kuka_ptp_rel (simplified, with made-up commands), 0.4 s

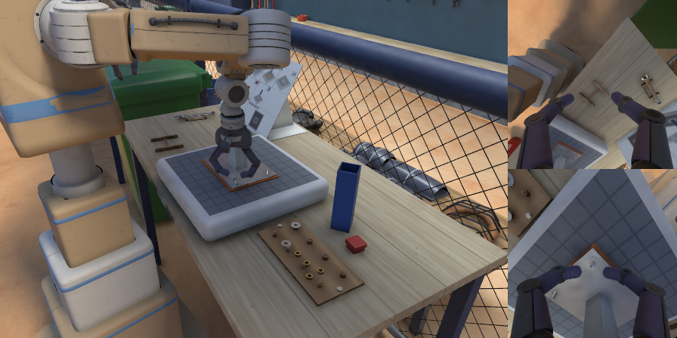R joints 89 37 -111 113 -70 -10 37, 328 -254 93, 0 0 -100, -61 79 0, 29, tips 0 -23 130, 0 22 131. L joints 116 53 -104 134 -84 15 23, 293 311 252, 0 -1 -100, 84 55 0, 57, tips 0 37 146, 0 -36 146. Torso joints 556. Base. Camera -156 -947 599, 54 68 -50, 78 -62 -1

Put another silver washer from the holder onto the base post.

R: PTP_REL {A1 0.76, A2 10.03, A3 -2.55, A4 -7.31, A5 3.05, A6 2.77, A7 -19.55}
R: GRIP(31.3)
L: PTP_REL {A1 -1.20, A2 -0.03, A3 -0.57, A4 -0.15, A5 0.58, A6 -1.49, A7 -0.13}
SET_torso({t1 7.0})
